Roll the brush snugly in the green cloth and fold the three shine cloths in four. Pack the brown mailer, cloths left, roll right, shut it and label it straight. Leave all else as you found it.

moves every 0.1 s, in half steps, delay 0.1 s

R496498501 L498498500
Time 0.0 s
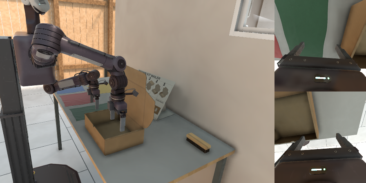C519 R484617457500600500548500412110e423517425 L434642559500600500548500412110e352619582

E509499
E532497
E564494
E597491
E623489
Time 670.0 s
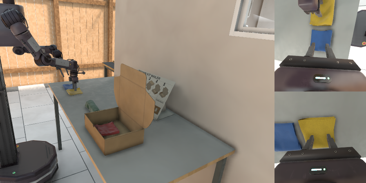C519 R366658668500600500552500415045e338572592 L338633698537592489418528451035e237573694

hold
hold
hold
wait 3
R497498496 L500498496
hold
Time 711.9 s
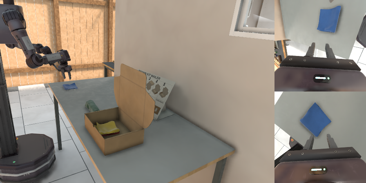C519 R346636685506597524597500476045e322576595 L320623718552584514428552454035e203566725

R498514529490534506500 L501508519490504506500e520520481
R498514529491534504500 L500508521489502508500
R499512527493532505500 L500508521489502508500
R498510524493532505500 L502508517489504508500
R496510523493532505500 L503508515491504509500
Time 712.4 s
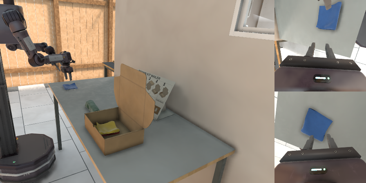C519 R346640693505599514585503447045e319577608 L320626724547588504424543451035e209572720

R495512522490532506500 L501508514492504507500
R497514519493530505500 L502508513492504507500
R499514515493530505500 L501508510490504506500
R497516510493528505500 L501508507492502507500
R496516507494528503500 L499508502492502507500
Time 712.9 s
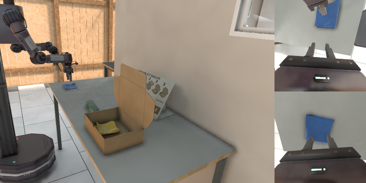C519 R345644699502600504565502424045e317575618 L321629728541591494420533450035e217574721

R498520504494524503500 L500510500493502505500
R500524500496518503500 L499512497495502504500
R498532499499510502500 L499512497496502503500
R497540496 L499512497
R499542497 L499510497e502502492
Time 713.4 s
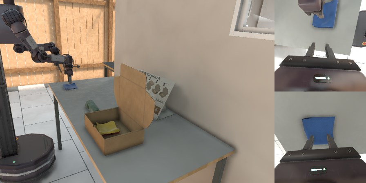C519 R345652700500600500552500414045e318573621 L321632729538592489418527450035e221575722

R500538496 L497504496
R499526497
R499510497
hold
hold
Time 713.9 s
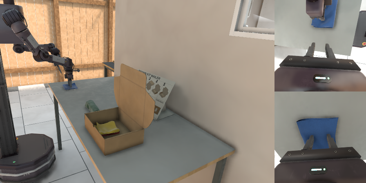C519 R345659700500600500552500415045e320572623 L321633729537592489418527450035e221575721

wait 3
L502498496
R499498497500502500500
L499498497
R497498496500500500500
hold
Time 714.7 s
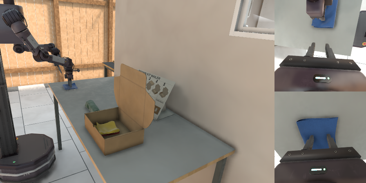C519 R345659700500600500551500414045e319572622 L321633729537592489418527450035e221575721

R499500497
hold
R499500497
R499502497
hold
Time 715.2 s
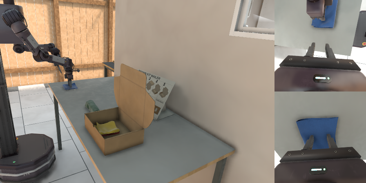C519 R345660700500600500552500414045e319572623 L321633729537592489418527450035e221575721

R499500497
R499500497
R499502497
hold
R499500497
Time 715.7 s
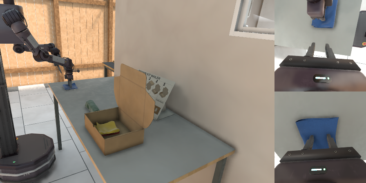C519 R345661700500600500552500414045e320572623 L321633729538592489418527450035e221575721

R496500491500496500500
R489502483500488500500
R484502475500482500500
R482502470500480500500
R482502470500480500500
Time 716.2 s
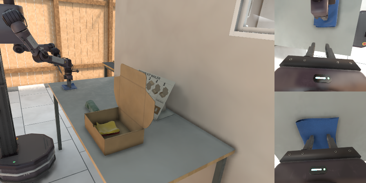C519 R343661697500600500560500420045e319574618 L321633729538592489418527450035e221575721

R482504470500478500500
R481504472500476500500
R481504472499474502500
R481504476499474502500
R484504480499472502500
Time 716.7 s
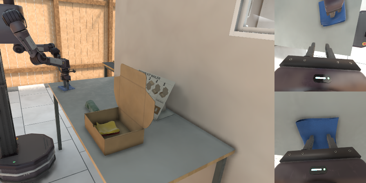C519 R338661690501600500576500435045e319576611 L321633729538592489418527450035e221575721

R485504482499470502500
R484504484500470500500
R485504485500470500500
R487504486499470502500
R489504487499468502500
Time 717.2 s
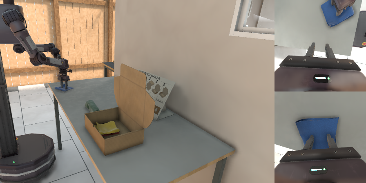C519 R335661687501600500591499458045e321576609 L321633729538592489418527450035e221575721

R488504489499468502500
R490504490499468502500
R490504490500468500500
R490504490502468501500
R488504489501468503500
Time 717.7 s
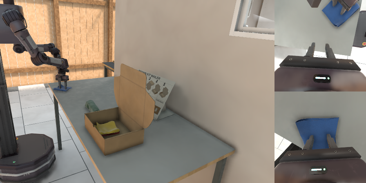C519 R333661685501600500599499487045e324575608 L321633729538592489418527450035e221575721

R489504487499468502500
R488504489500468500500
R488504489500468500500
R486504488499470502500
R486504488499472502500
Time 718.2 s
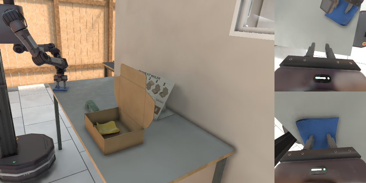C519 R330661683501600500599499516045e326573606 L321633729538592489418527450035e221575721

R484504487499472502500
R483504486499474502500
R481502485500476500500
R479502484500476500500
R478504481499478502500
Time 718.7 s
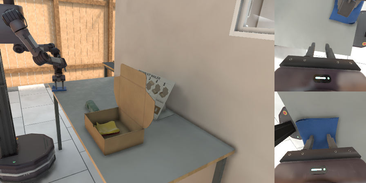C519 R326661681501600500592499539045e328573604 L321633729538592489418527450035e221575721

R477504483499480502500
R479504484500482500500
R484504487500486500500
R491504491
hold
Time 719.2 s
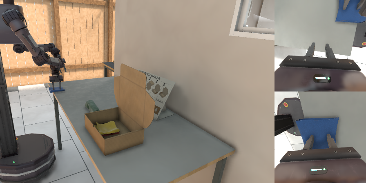C519 R321661678501600500584499553045e329573602 L321633729538592489418527450035e221575721

R497504496499500502500
hold
L499498497500500500505
R498496495 L495500488
R498488495 L488504475500500500510
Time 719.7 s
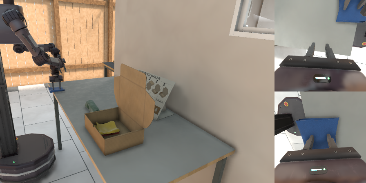C519 R321661678500600500584500554045e328573602 L321633728538592489418527450035e220575721

R499478497 L484506464
R498472499 L481506460502500501514
R496474498 L481506460503500499500
R497476496503500499503 L480506457
R500478496510498494500 L481508455503500495500
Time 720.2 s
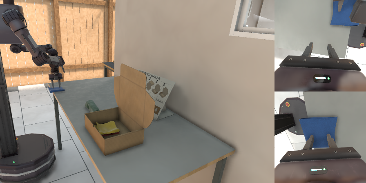C519 R321656677500600500584500554045e328573602 L317635720537592489418528450050e215575718

R502480492517496489506 L481508455508498490504
R501482485521496487500 L480506453510498490500
R501480478524496486508 L480504450511498488500
R503480470527496485500 L481504451510498485500e454472504
R503480465528496483503 L481506451510498485504e463476505
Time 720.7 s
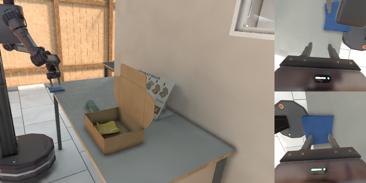C519 R322649674511598518581481555054e335568583 L312637706546589496421538452054e199568716

R502480460528494483500 L480506450512498486500e475482504
R500480459528494483503 L479506452512496486503
R498480458529496484500 L479506454512496486500
R495482459529496484500 L478506456512496486500
R493486462528496483503 L479508459512496486500
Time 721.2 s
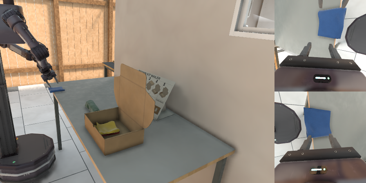C519 R321644663524587543574455550060e345553568 L306639693557582506428553455061e194565714

R491488467528496483500 L478510461512498486500
R486490476527498480500e473520487 L480512462514498483504
R481498485524498477500e455540491 L479516463516498479500
R471510491521500475505e445554504 L478522465515498476503
R464522494519500474500e436564517 L477528467516498475500
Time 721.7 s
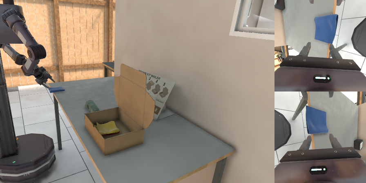C519 R318643656536569563562432539068e337560565 L301643682569570518439570462068e192566704

R462532498517500473500e422564514 L480534471516500475500
R463538500517502473500e407560511 L483536472516500475500
R471532498513502480500e423542508 L488526480511500481500e509508455
L494512490505500491500e492494457
R497502501501500498503 L496504498501500498503e481486455
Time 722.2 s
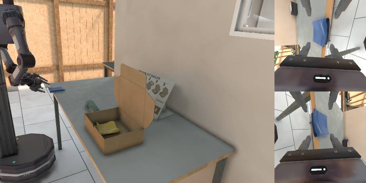C519 R309651655548551571546416529068e320572568 L297650675581552526455584472068e194569695

Le479482454
Le482480454
R500502500500500500504 L500500500501500498504e489482453
R496514503505500491500e471512507 L499512497505500491500e507496463
R490526506511500481500e439526515 L498524495511500483500
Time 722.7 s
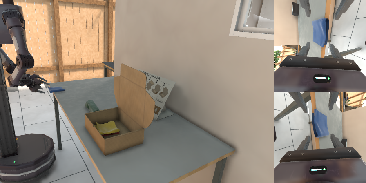C519 R309651655549549572544415528072e317573568 L297651675582550527457586473072e191564680

R493528508514500478500e429530520 L504528497514500478500
R501526510513500480500e432524524 L508526502514500478500
R509524512511500481500e436520529 L513524505511500481500e545522477
R514522512511500481500e438518534 L518522505510502482500
R516520513511500483500e438516541 L518522508511500483500
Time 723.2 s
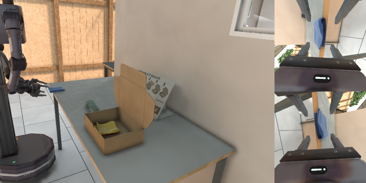C519 R309658658556531576528406518072e302579574 L298658675590532531472595483072e200570675

R514518512508500486500e441512545 L517518511510500485500
R508512507505500491500e462506532 L511510506505500491500
R502506501
L500500500
hold
